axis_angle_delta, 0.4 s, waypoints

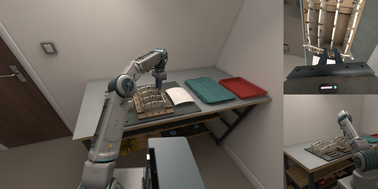R -229 -567 138, -3 13 -99, 40 -91 -13, 22. Base. Head -93 39. Camera -81 64 592, -3 -77 -63, -100 5 0

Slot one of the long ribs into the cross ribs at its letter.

position: 0.0 0.1 0.0; rotation: -0.59 0.06 0.81 0.1; gripper: 6.6
base: 0.0 0.0 0.0
